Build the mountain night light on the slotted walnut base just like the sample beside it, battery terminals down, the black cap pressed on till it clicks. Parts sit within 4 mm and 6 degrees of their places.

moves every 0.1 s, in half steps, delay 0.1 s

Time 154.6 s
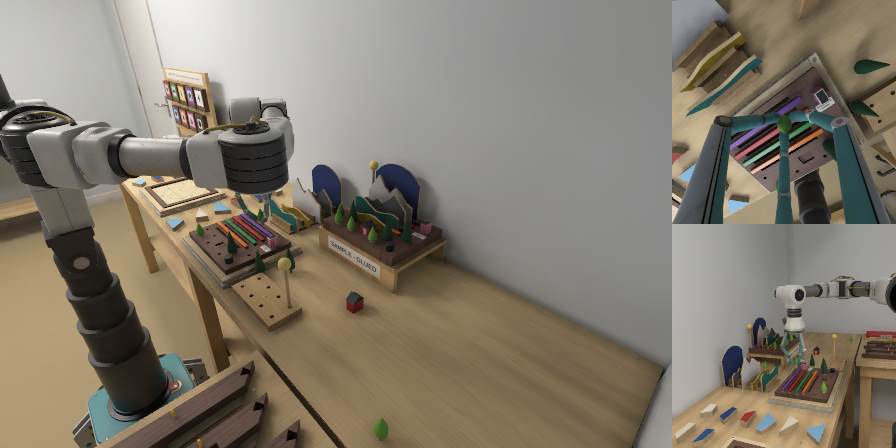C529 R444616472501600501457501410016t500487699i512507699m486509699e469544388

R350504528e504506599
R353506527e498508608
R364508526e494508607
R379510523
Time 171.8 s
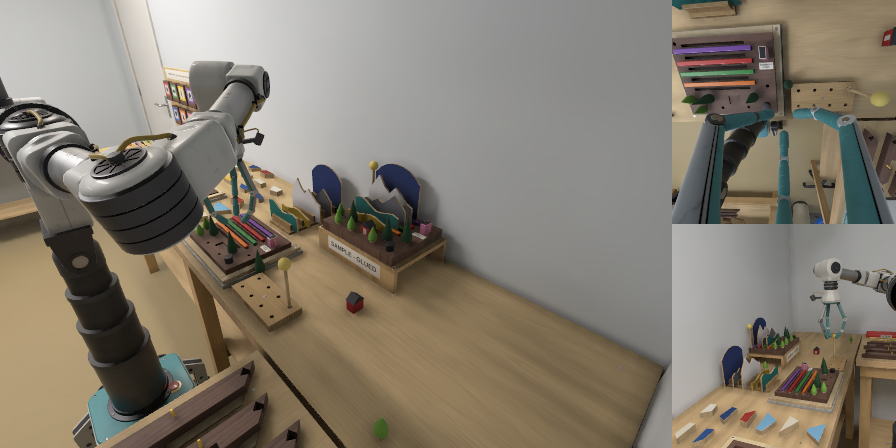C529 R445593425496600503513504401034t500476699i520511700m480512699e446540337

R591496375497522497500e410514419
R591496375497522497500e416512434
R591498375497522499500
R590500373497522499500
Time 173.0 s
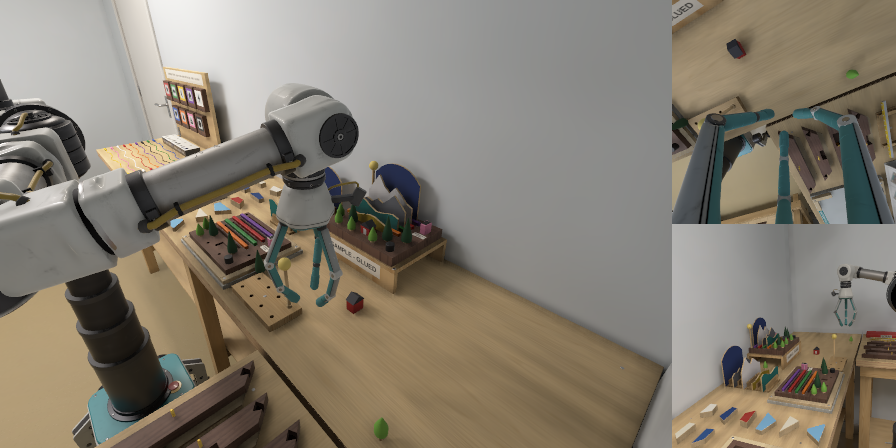C529 R493598362498600501475501403034t500476699i520511700m480512699e419543315

R582566388499520496500e523502512
R581566391499520496500e535504518
R575562397497518497500
R566558410497516497500
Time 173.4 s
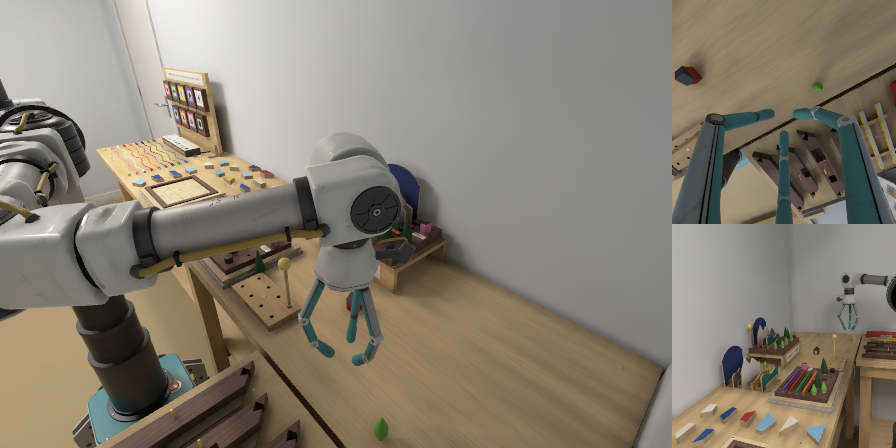C529 R507610342499600501464501407034t500476699i520511700m480512699e422544317

R549550430497512497500
R532542454
R514526479
R504512492
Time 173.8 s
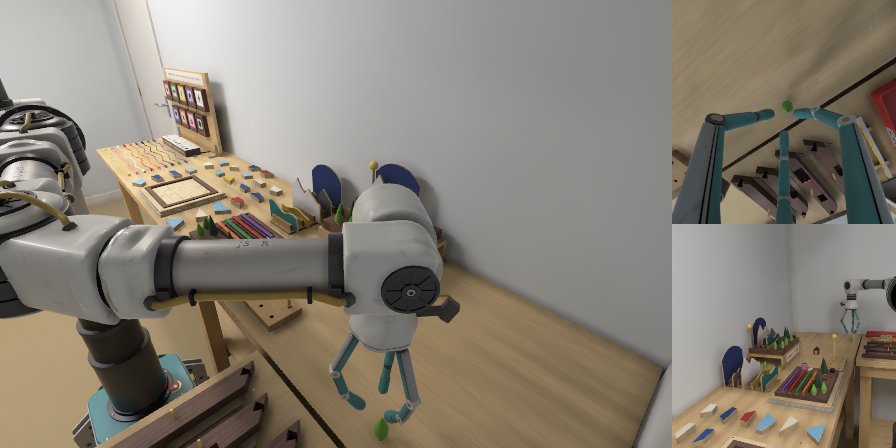C529 R517620329499600500457500410034t500476699i520511700m480512699e427544321

hold
hold
hold
hold
hold
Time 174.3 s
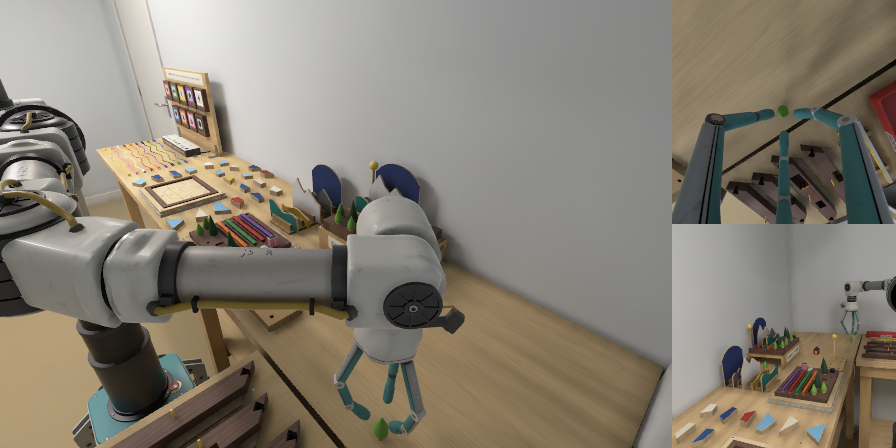C529 R518622328500600500457500410034t500476699i520511700m480512699e428544321

hold
hold
R497496503
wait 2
R497508503
R497524505
R497542505
R497550503
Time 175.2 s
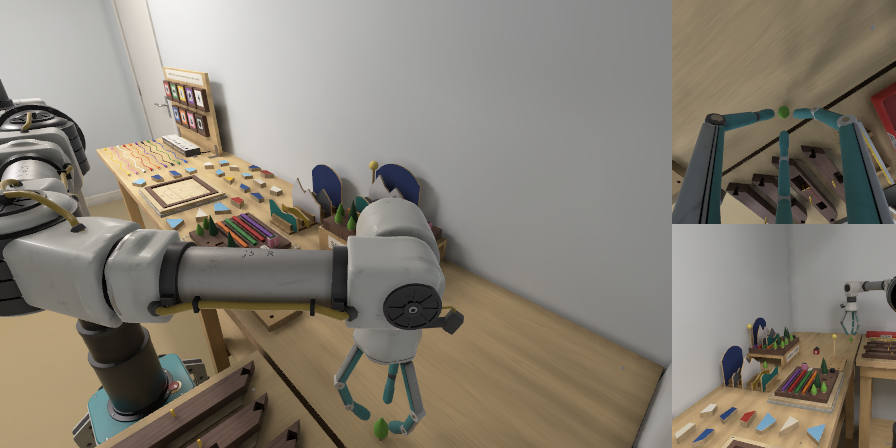C529 R518623328500600500457500410034t500476699i520511700m480512699e428544321

R496548501
R496540501
R496524501
R496510501
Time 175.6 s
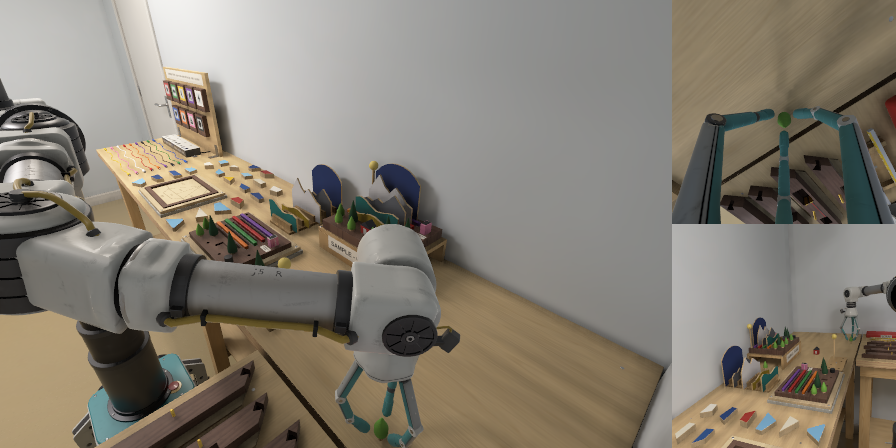C529 R519632329500600500457500410034t500476699i520511700m480512699e429544322

hold
hold
Rt500503500i497498500m502499500
Rt500505500i495497500m504497500
Rt500505500
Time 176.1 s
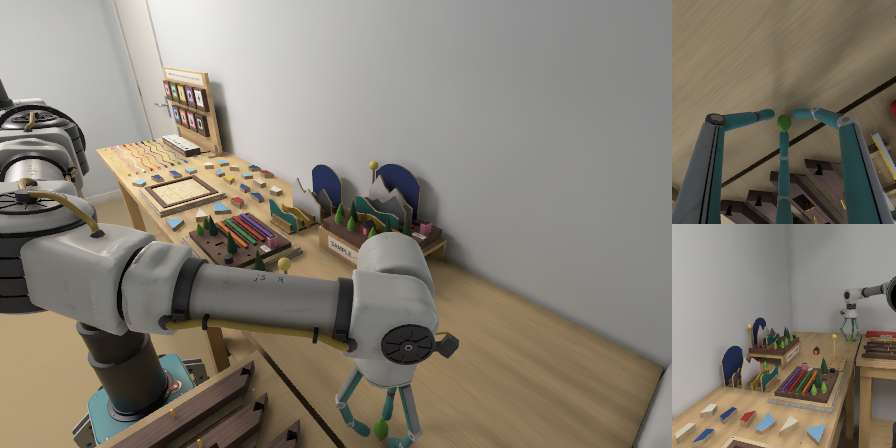C529 R519633329500600500457500410033t500477699i519511700m480512699e429544322

Rt500505500i495497500m504498500
Rt500505500i495497500m504498500
Rt500505500i495497500m504498500
Rt500501500i499499500m501500500
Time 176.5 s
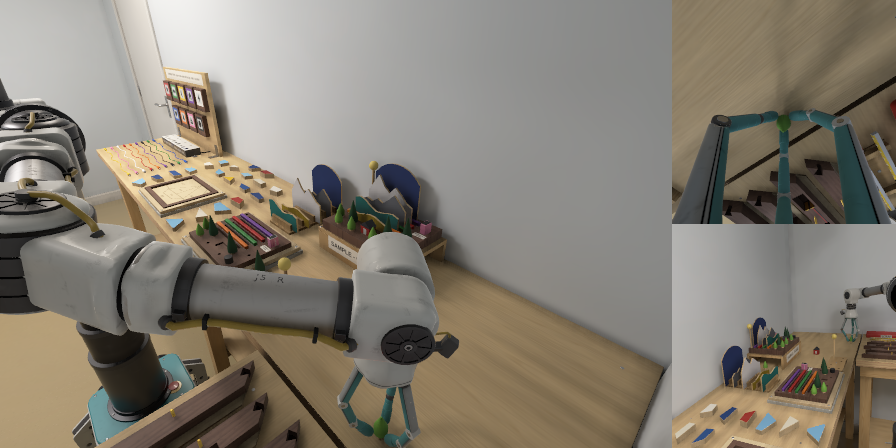C529 R519633329500600500457500410020t500484700i513507700m485509700e429544322

Rt500506498i491495496m508495497
Rt500512495i483491492m516491493
Rt500517494i478488490m521488491
R496494501t500516494i480488491
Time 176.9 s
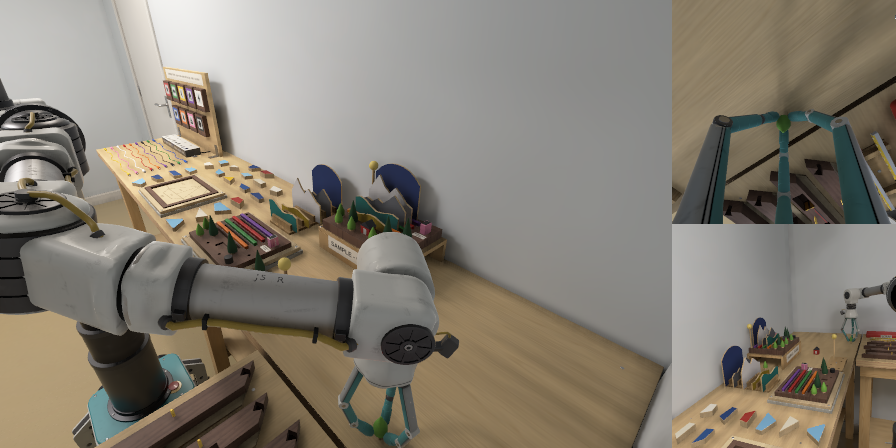C529 R519633329500600500457500410017t500486699i511507699m486508699e429544322

R495474504
R490452509500502500500
R472430532t500514495
R450422555500504500500e468498479
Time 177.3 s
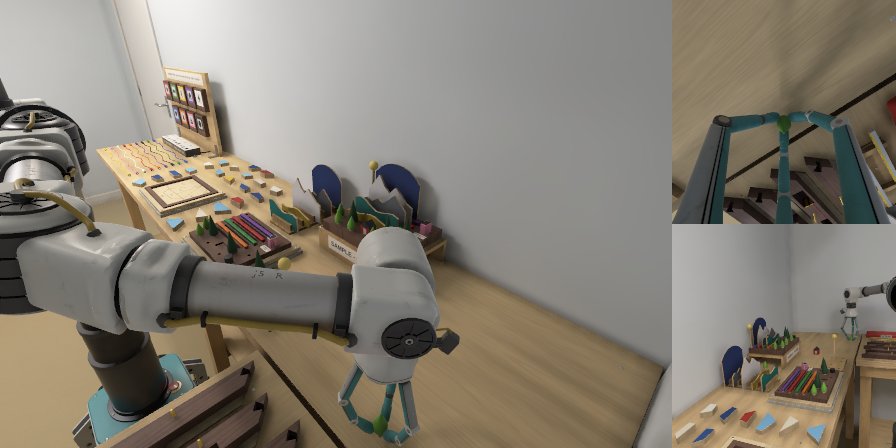C529 R518630329500600500457500410016t500486699i511507699m486508699e429544321

R433414580e461504475
R422410592500504500500
R416408600500504500500
R412410601501506502500
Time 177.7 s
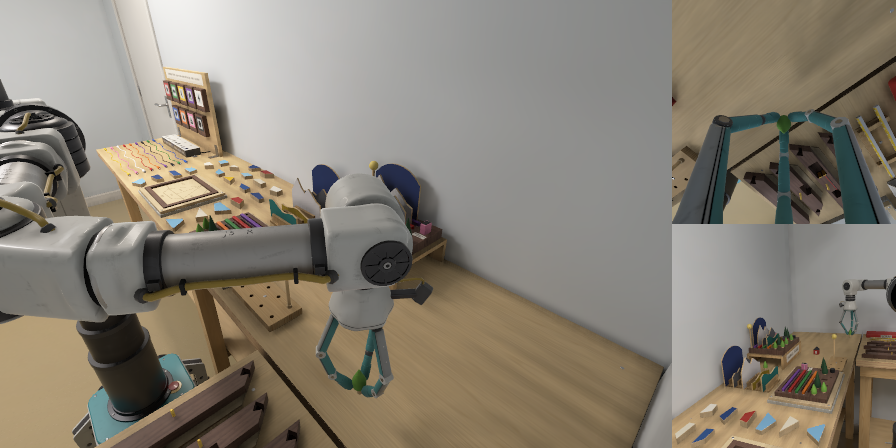C529 R509617340501600500455500411016t500486699i511507699m486508699e421544317

R412414605501506502500
R410420608501506502500e492502496
R407434611501506502500e497506499
R404448614e503506501
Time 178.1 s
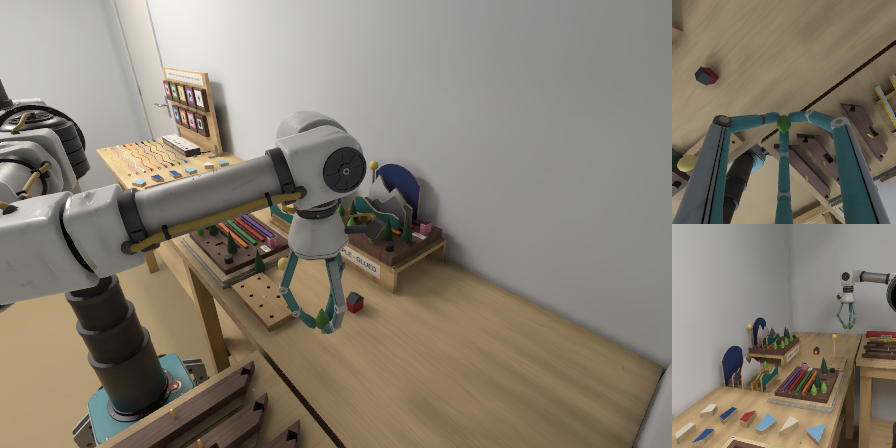C529 R495602357501600499452500412016t500486699i511507699m486508699e417543314

R401466617503506501500e505502503
R398480622503506501500e516498510
R398492622501506502500e522502510
R396496623501506502500
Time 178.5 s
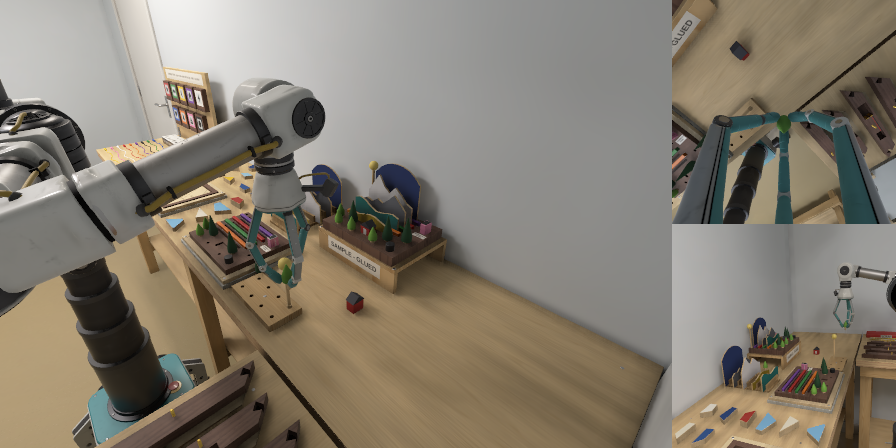C529 R478596377501600499449500414016t500486699i511507699m486508699e417543315

R398498622501506502500
R396500623501506502500
R397504625503506501500i480487491m521489491
R399508624503506501500
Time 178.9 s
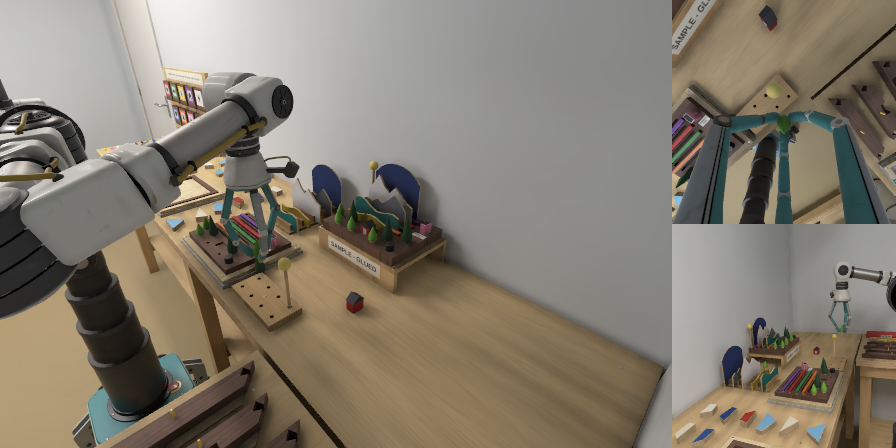C529 R461596397501600499446500416016t500486699i511507699m486508699e425543319

R398514622503506501500
R397520620501506502500
R397524620501506502500
R399530620501508502500
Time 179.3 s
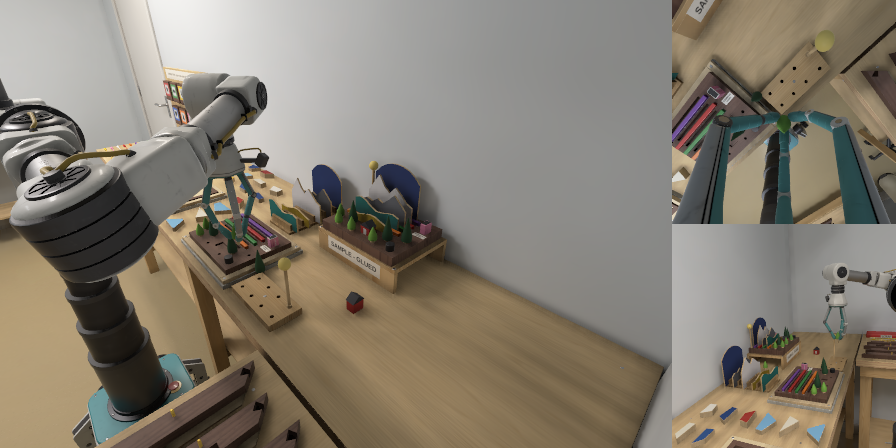C529 R444598418501600499444500417016t500486699i511507699m486508699e441541332

R401540617e596498638
R405552610503506501500
R423570587
R444586562503504501500
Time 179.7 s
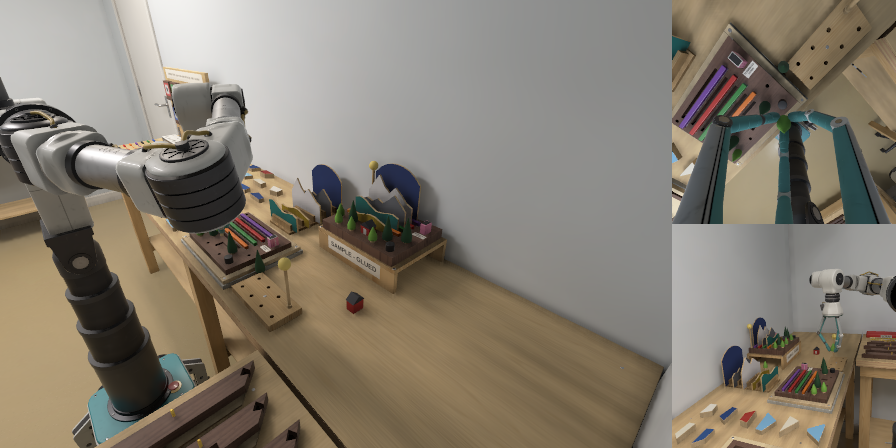C529 R428605438501600499441500419016t500486699i511507699m486508699e459542357

R468588533
R483574514
R492546502
hold
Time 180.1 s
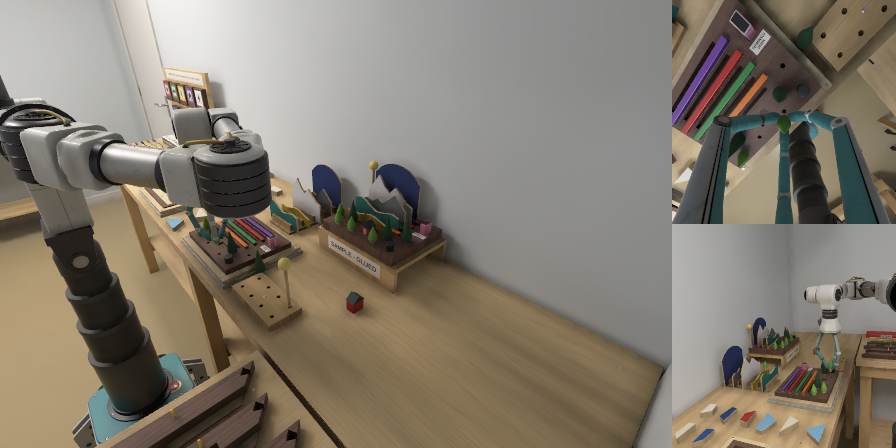C529 R421619446500600500439500420016t500486699i511506699m486508699e464547370

R498504501500500500500
hold
hold
hold
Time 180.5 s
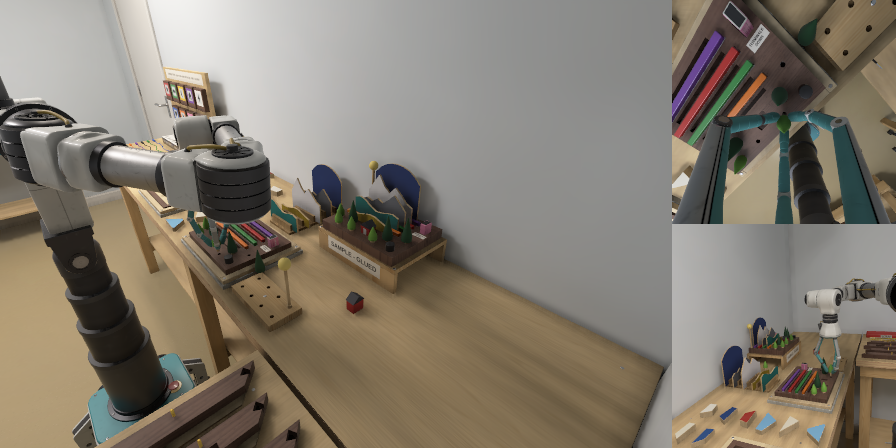C529 R421622446500600500439500420016t500486699i511506699m486508699e464548370

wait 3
R497500499501500502500
R499504498501500504500
R501508497502502506500
R499508498
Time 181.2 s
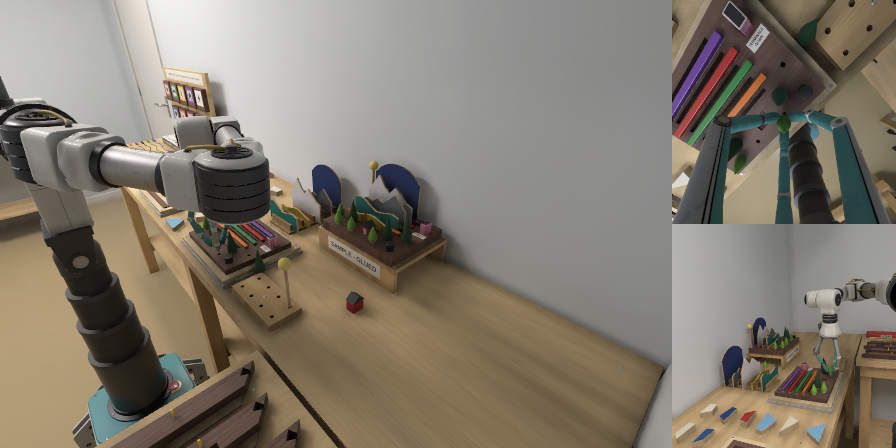C529 R421622446499600500439500420016t500486699i511506699m486508699e464549369

R497508499
R496508501
R496510501
R498512501
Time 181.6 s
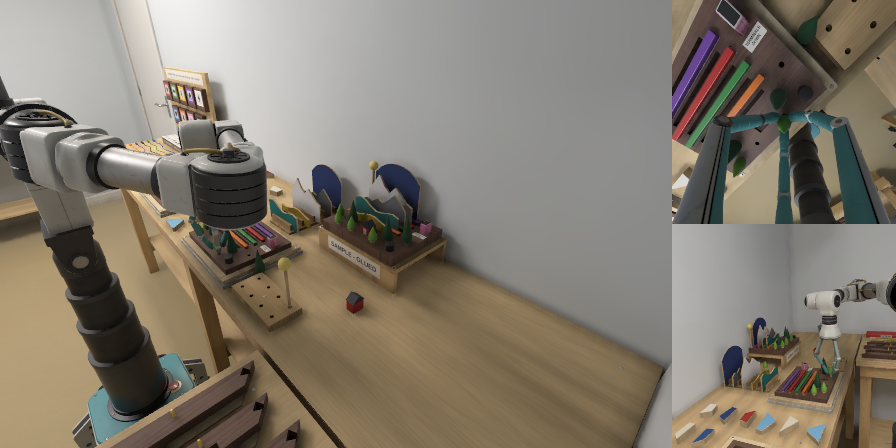C529 R421624445497600501439499421016t500486699i511506699m486508699e463549367

R496512501
R496512501i479489491m520488491
R496510501
hold
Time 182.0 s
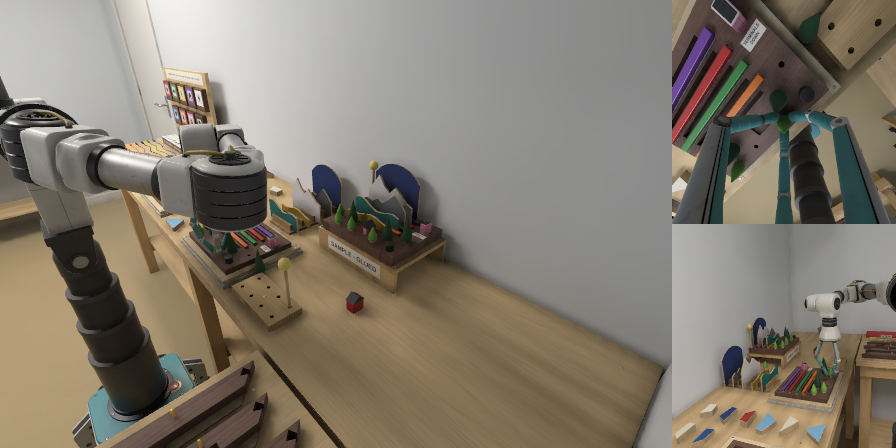C529 R421626445497600501439499421016t500486699i512506699m487508699e463550367

R496504501
hold
hold
R498498501
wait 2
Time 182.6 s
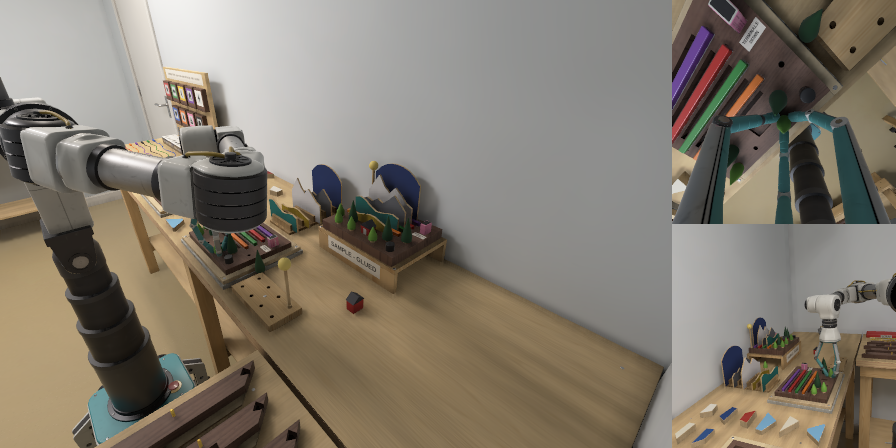C529 R421627445497600501439499421016t500486698i511507699m486508699e463551367

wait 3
Rt500508498i488493496m512494496
Rt500501500i499499500m501499500
Rt500499500i501500500m499500500
Rt500498500i501501500m499501500
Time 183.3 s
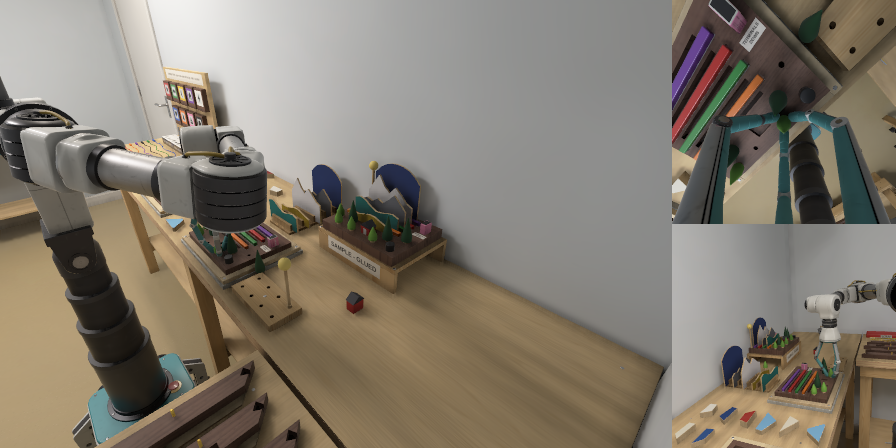C529 R421627445497600501439499421017t500486699i512507700m486509699e463551367

Rt500498500i501501500m499501500
R496498499t500498500i502501500m498501500
Rt500498500
Rt500498500i504502500
Rt500498500
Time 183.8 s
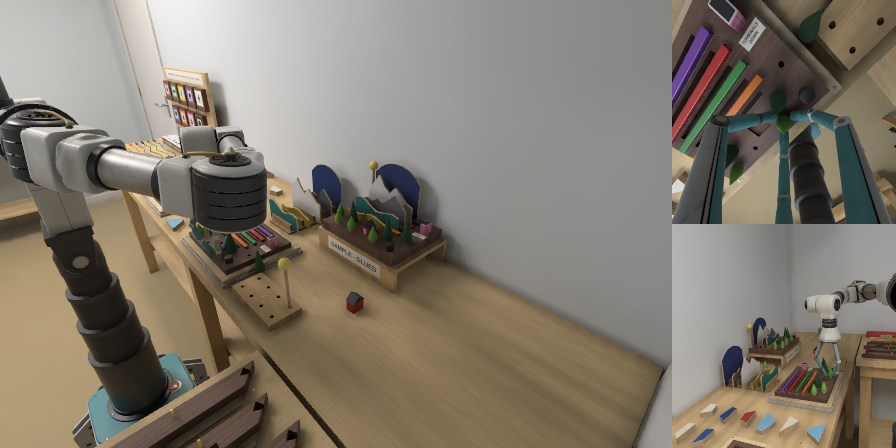C529 R421627445497600501439499421024t500482699i515509700m483510699e463551367

Rt500498500
hold
hold
Rt500499500m499500500
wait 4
R498500501
hold
hold
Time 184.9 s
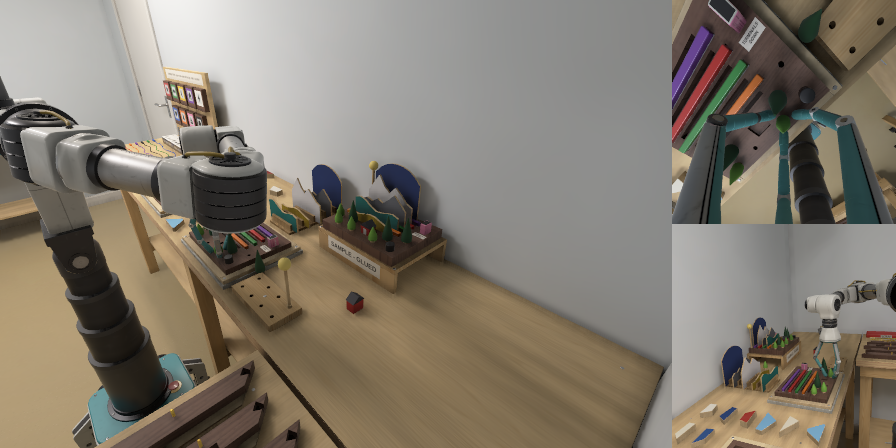C529 R421627445497600501439499421029t500479699i517510700m482510699e463551367

R496498499
hold
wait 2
R498474501t500498500i502501499m498501500
R498448501
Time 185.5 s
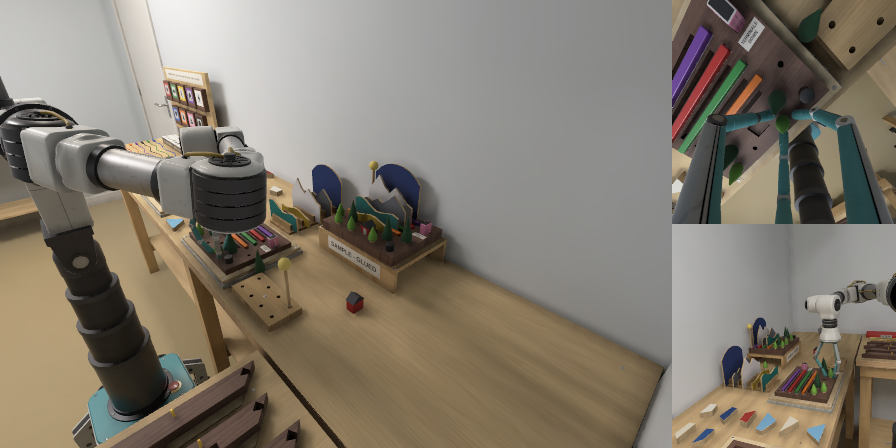C529 R421627445497600501439499421029t500479699i517510700m482510699e463551366

R498412501i502501500m499501500
R499390498500498500500
R524378490501494502500
R552388477501488504500
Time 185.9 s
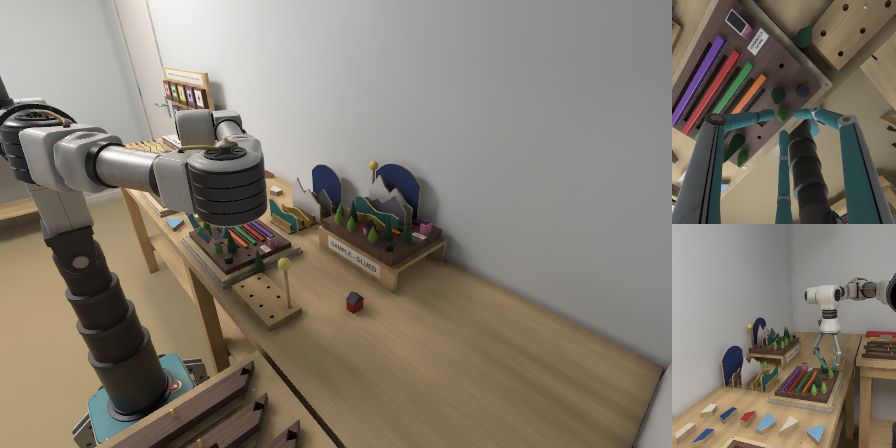C529 R421616445497600501439499421033t500477699i520512699m480511699e463547366

R589440462504482505500
R610496449504478507500
R617540446506476506500
R610556451506478505500
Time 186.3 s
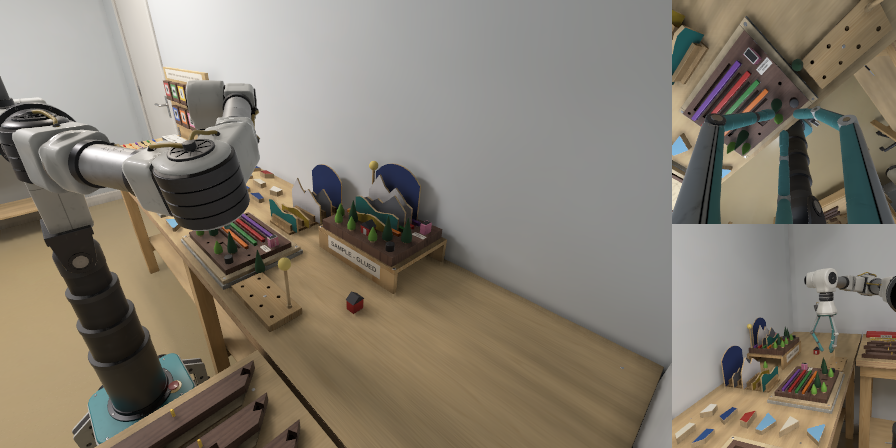C529 R434603440494600502446499416033t500477699i520512699m480512699e457543353

R583556463505482503500
R553548475503488501500
R526532488
hold
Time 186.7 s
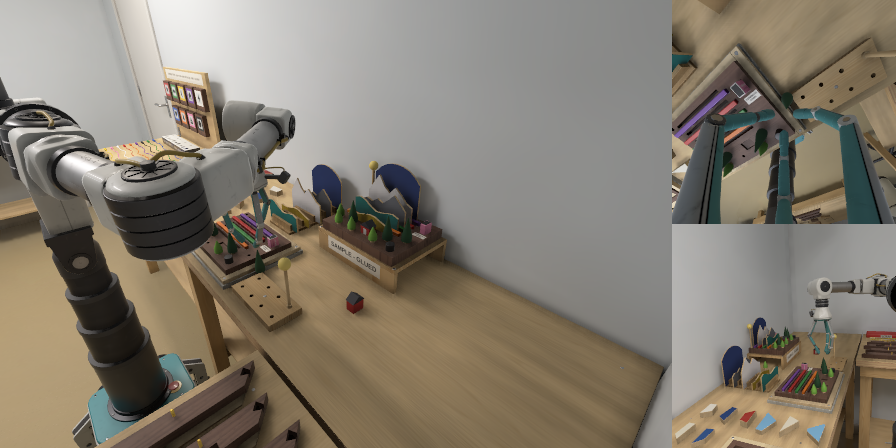C529 R449613433490599504456500410033t500477699i520512699m480512699e450545342

hold
hold
hold
hold
hold
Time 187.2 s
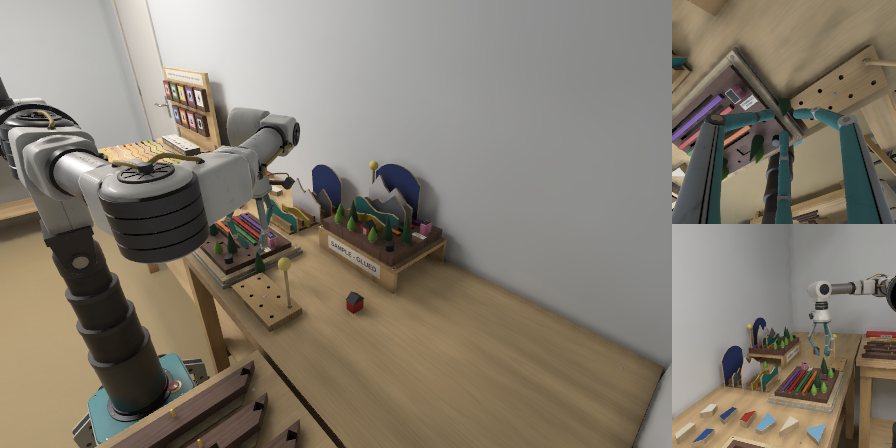C529 R451615433491599504457500410033t500477699i520512699m480512699e450545342

R496500501
R496504501
R496510501
R496512501
R498512501
R498512501
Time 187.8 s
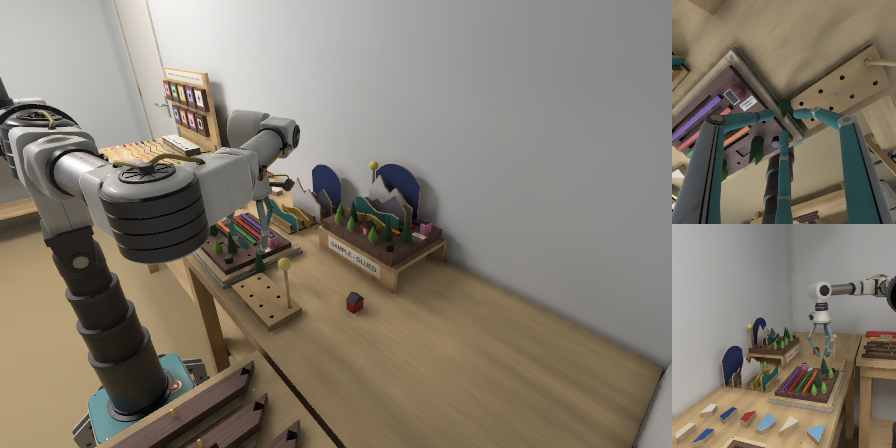C529 R451616433491599504457500410033t500477699i520512699m480512699e450545342

R498512501
R496512501
R496512501
R496512501
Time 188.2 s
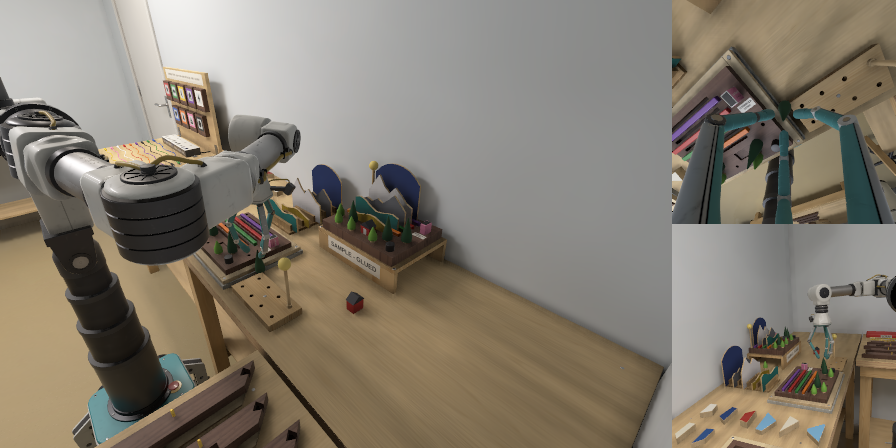C529 R451619433491599504457500410033t500477699i520512699m480512699e450546342

R496512501
R498512501
R498514501
R498514501
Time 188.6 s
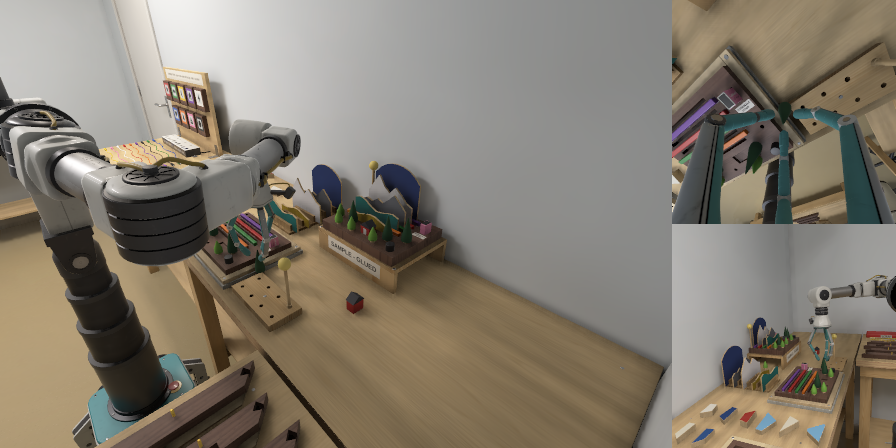C529 R451621433491599504457500410033t500477699i520512699m480512699e450546342

R496512501
R496512501
R496512501
R498512501
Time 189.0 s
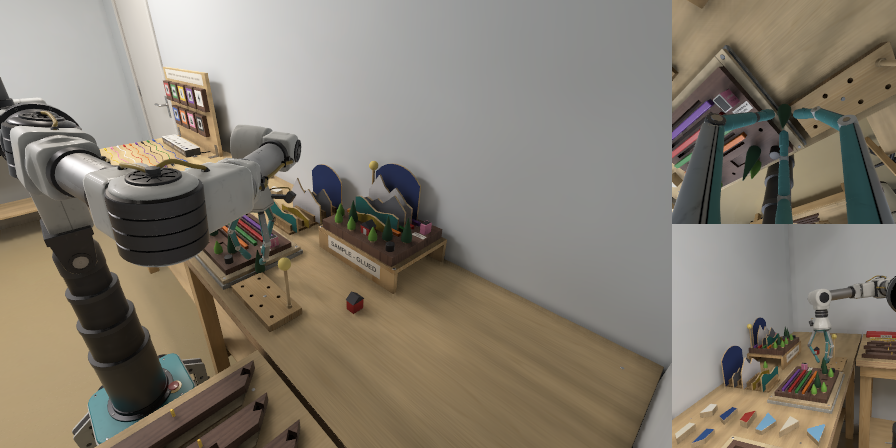C529 R451624433490599504457500410033t500477699i520512699m480512699e450546342

R498512501
R498512501
R496512501
R496512501
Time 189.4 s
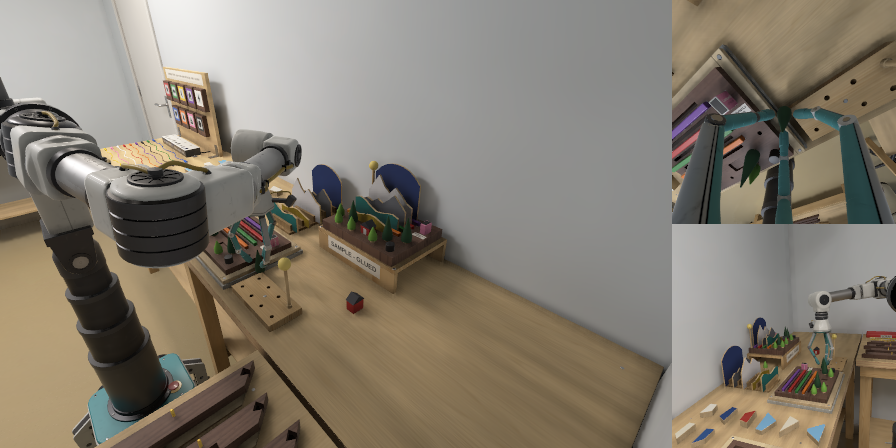C529 R451626433491599504457500410033t500477699i520512699m480512699e450547342

R496512501
R498512501
R498512501
R498512501
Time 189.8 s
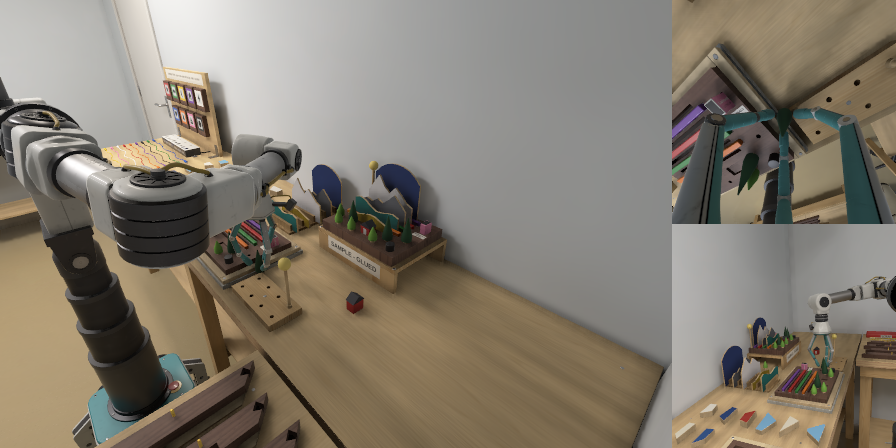C529 R451629433491599504457500410033t500477699i520512699m480512699e450547342

R496512501
R496510501
hold
hold
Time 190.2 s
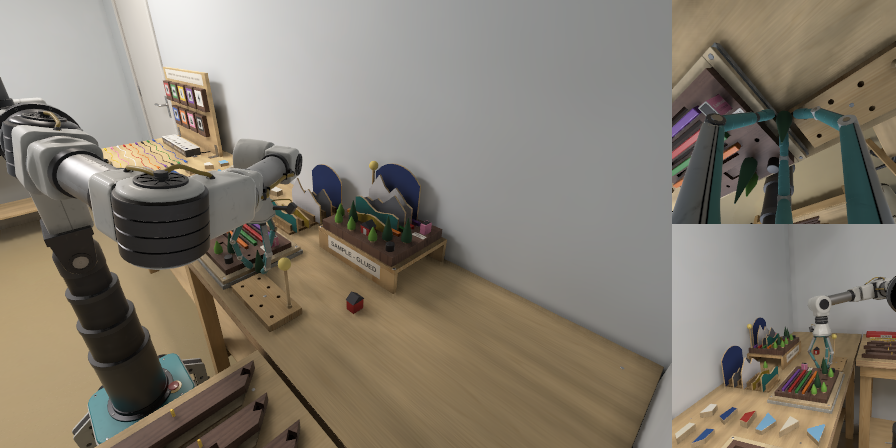C529 R451631433490599504457500410033t500477699i520512699m480512699e450548343

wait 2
Rt500504500i496497500m504498500
hold
Rt500504500i496497500m504498500
Rt500504500i496498500m504497500
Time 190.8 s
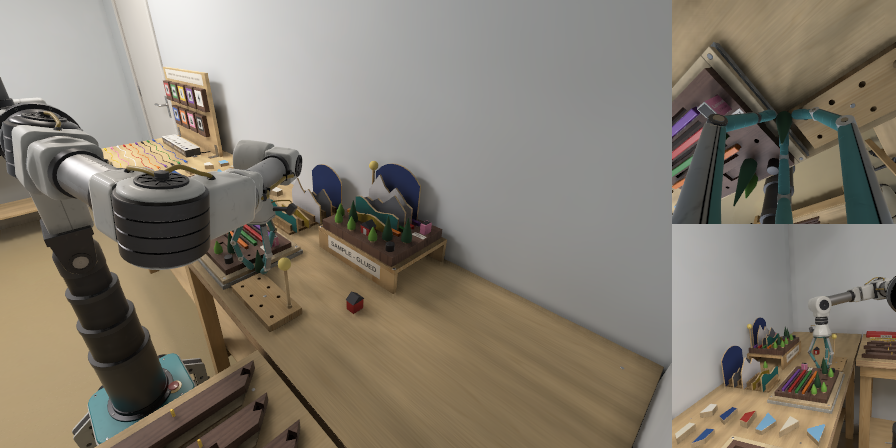C529 R451632433491599504457500410026t500480699i517510699m483510699e450548343

Ri496498500m504497500
Rt500501500i498499499m502499499
Rt500506498i490494496m510495496
Rt500513495i483490492m518490492
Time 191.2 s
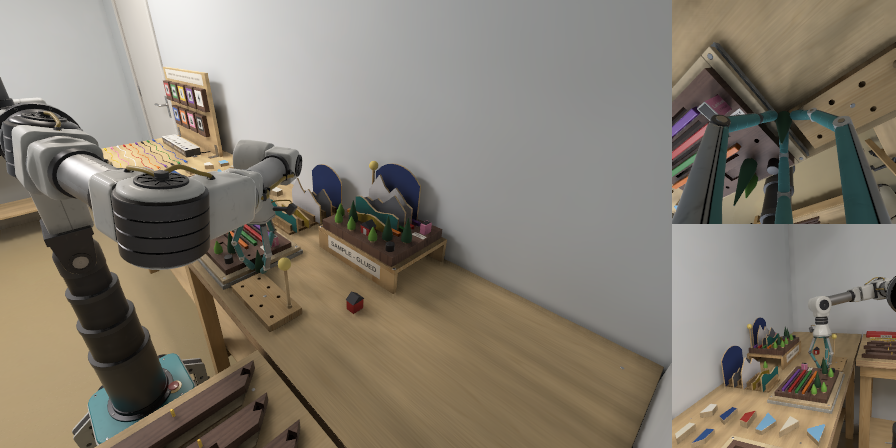C529 R451631433491599504457500410023t500482699i515509700m484509700e450548343

Rt500516494i479488491m521488491
Rm520489492
R496486499t500514495
R496466501
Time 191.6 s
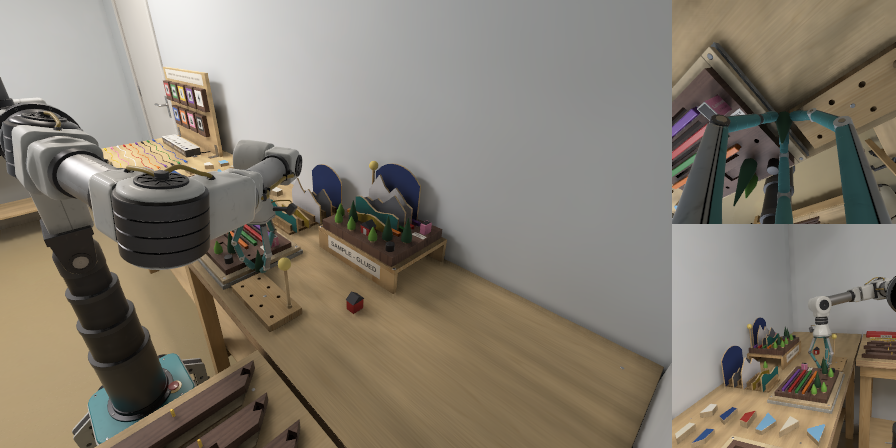C529 R451632433491599504457500410020t500484698i514508699m486509699e450548343

R492440507500496500500
R483420518500490500500e509480508
R465424536500478500500e521484527
R450442555500468500500e536494556
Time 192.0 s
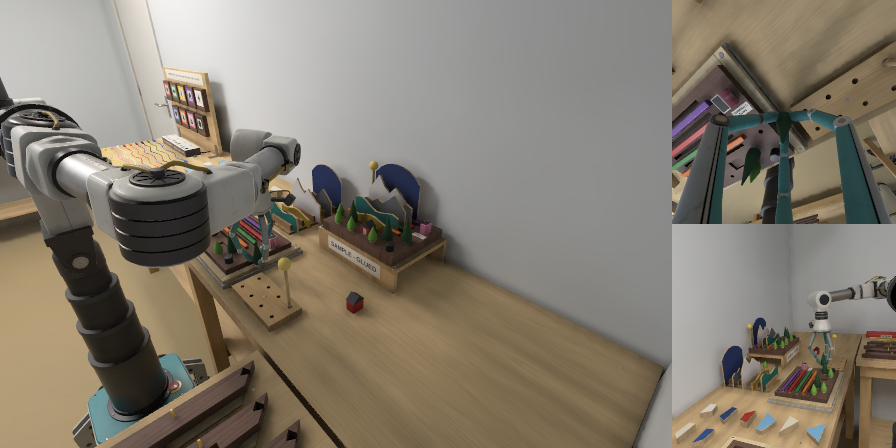C529 R450624434490599504458500409020t500484698i514508699m486509699e451547343

R448478556498466501500e539506557
R461508544500476500500
R476520524500486500500
R488516508
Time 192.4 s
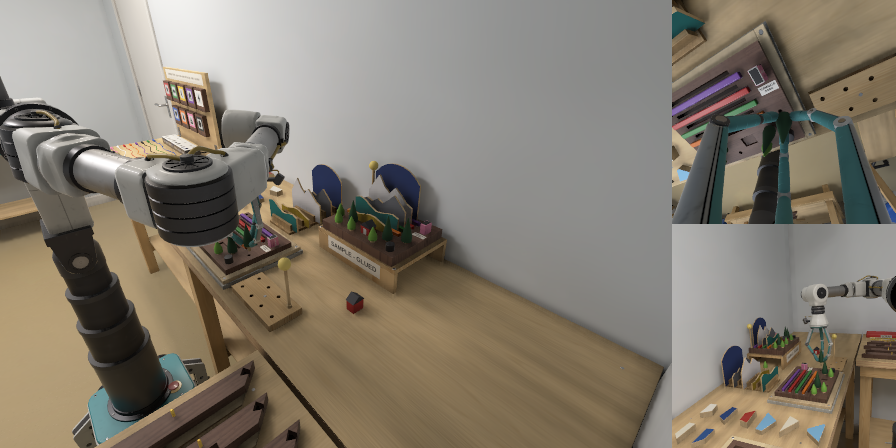C529 R443618442490599502475500403020t500484698i514508699m486509699e457546353

hold
hold
R498498501
hold
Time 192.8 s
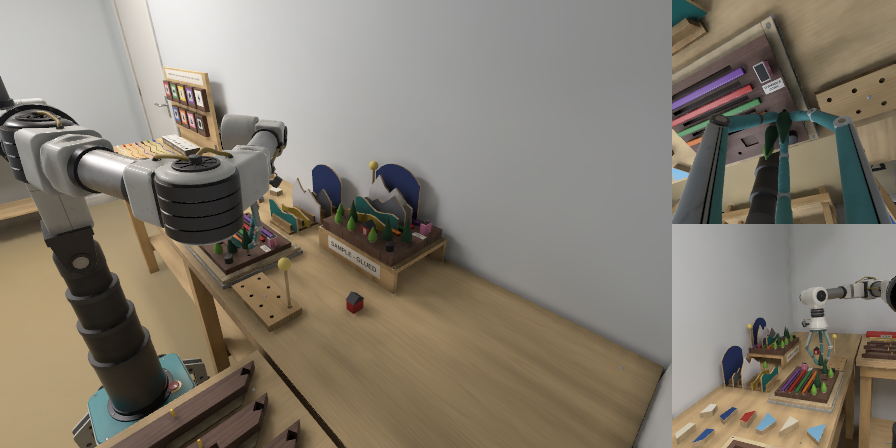C529 R442620443490599502477500403020t500484698i514508699m486509699e458547354

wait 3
R496498501
R497500503499500496500
R497504503496502495500i481487492m520489492
R497506503
R497508503
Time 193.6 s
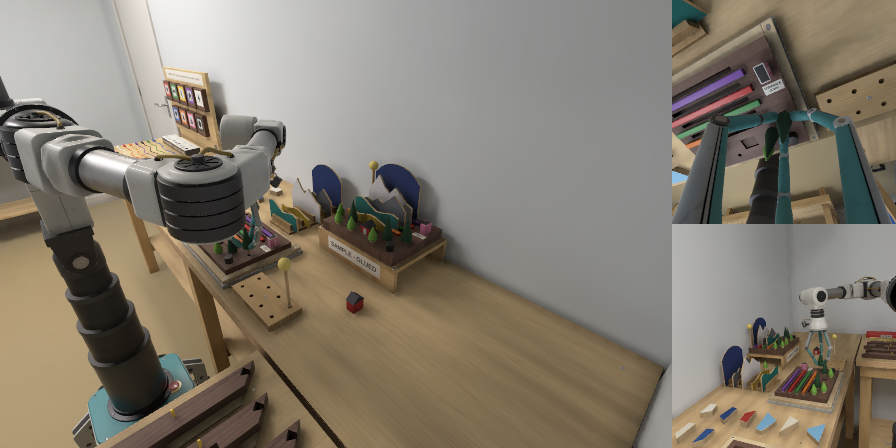C529 R442621444491600501477499403020t500484698i514508699m486509699e458547355

R496508501
R496510501
R496510501
R496510501
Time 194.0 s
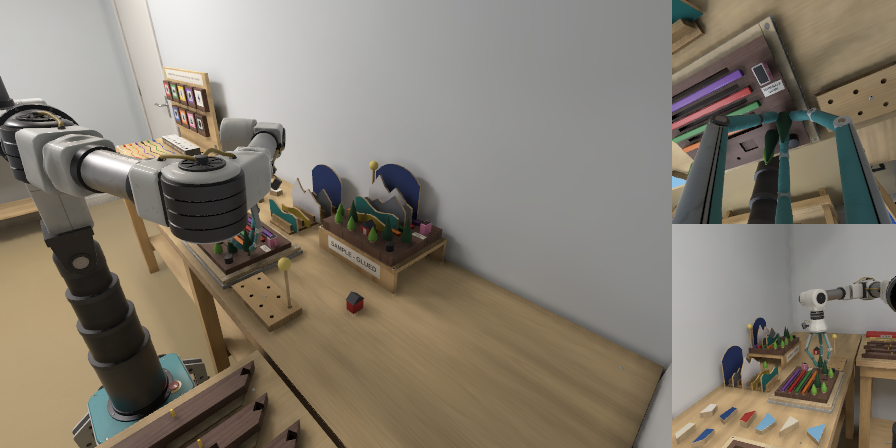C529 R442623444492600501476499403020t500484698i514508699m486509699e459548356

R496510501
R496510501
R496508501
R498506501
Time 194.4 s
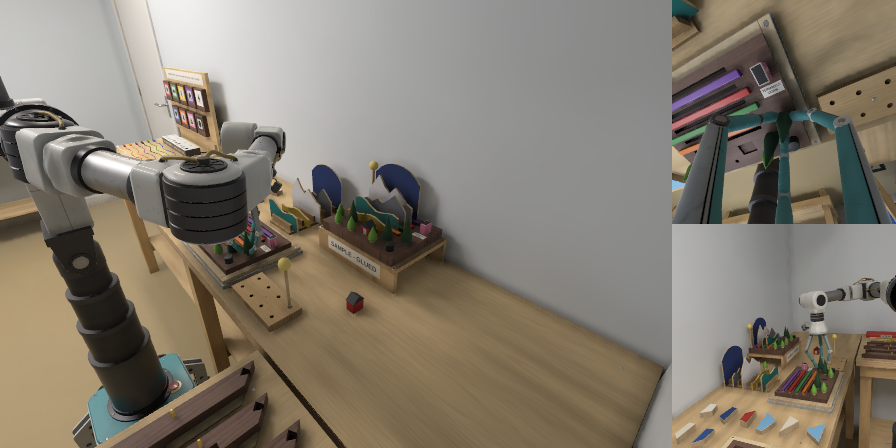C529 R442625444492600501476499403020t500484698i514508699m486509699e459548356

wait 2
Rt500512496i481489492m519489492
Rt500506498i491494497m509494497
Rt500499500i500500501m500500501
Ri501500500m499501500
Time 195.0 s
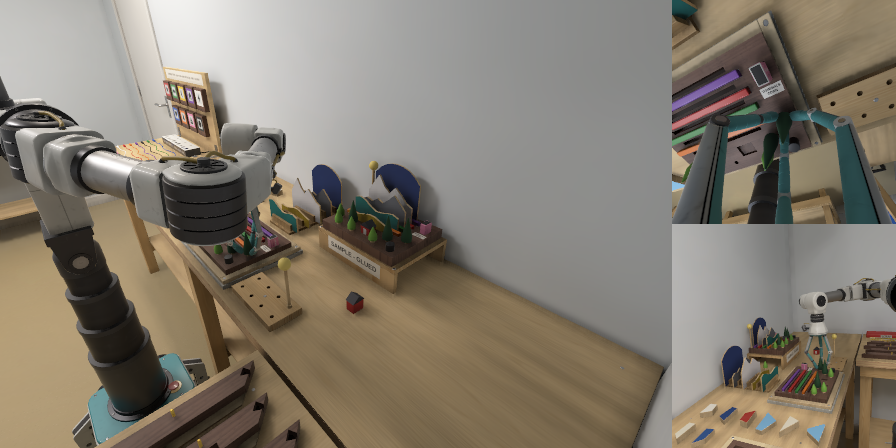C529 R442625444492600501476499403020t500484698i514508699m486509699e459549356

Rt500499500i501501500m499501500
Rt500498500i502501499m499501499
Rt500498500m499501500
hold
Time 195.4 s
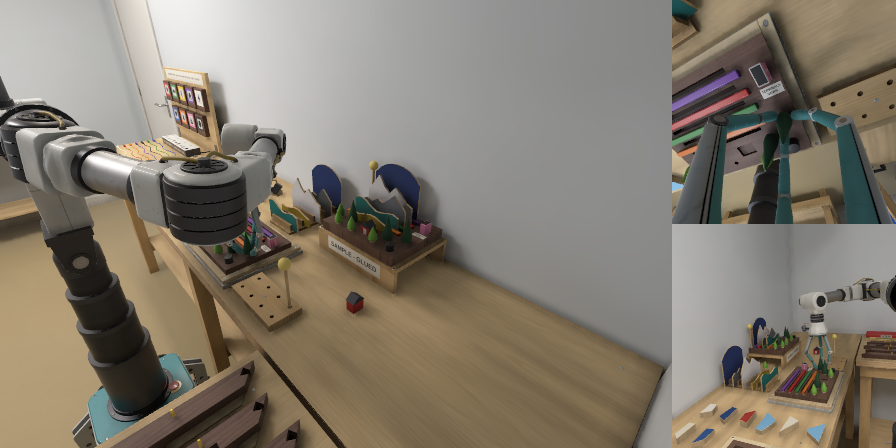C529 R442626444492600501476499403025t500482698i516509699m484511699e459549356

Rt500499500i502501500m498501500
Rt500498501m497500500
Rt500498501i502501501
Rt500498501
hold
Rt500499500
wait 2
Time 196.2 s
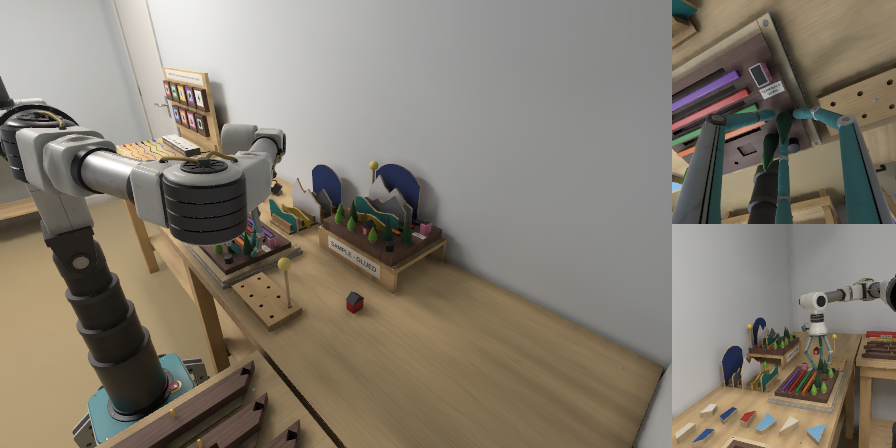C529 R442626444492600501476499403032t500477699i520511700m480511699e458549356

R496494501
R497474499
R499446498500498500500
R513414489501494497500
R531396478501486497500
